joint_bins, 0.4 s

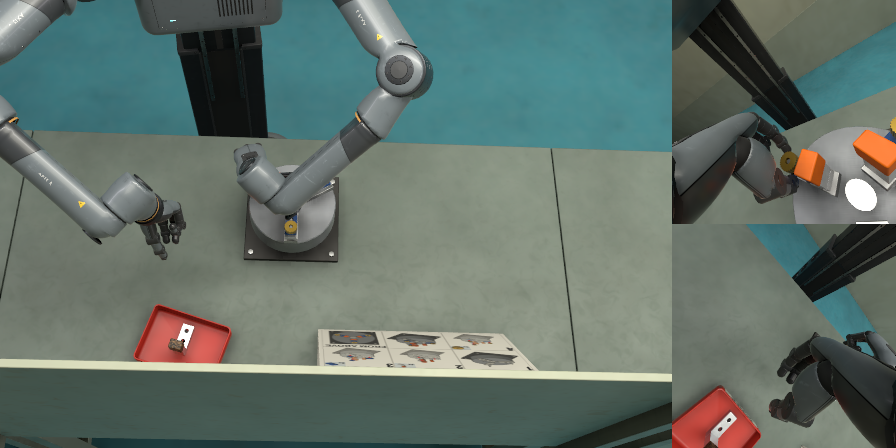R joints 75 65 -93 96 -74 59 48, 508 -150 207, 52 8 -85, -83 27 -48, 33, tips 16 22 123, 26 72 125, 6 72 124, -13 41 66. L joints 72 43 -100 92 -63 72 60, 344 55 147, 0 1 -100, 99 17 0, 18, tips 17 -23 123, 26 -70 125, 6 -44 75, -13 -40 66. Torso joints 879. Camera 1108 42 1641, -38 10 -92, 15 99 5

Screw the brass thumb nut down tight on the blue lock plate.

128 128 128 128 128 128 129 88 128 128 128 128 128 128 128 128 128 128 128 128 128 129 128 128 128 128 128 43 128 126 128 128 131 128 128 128 128 128 128 128 128
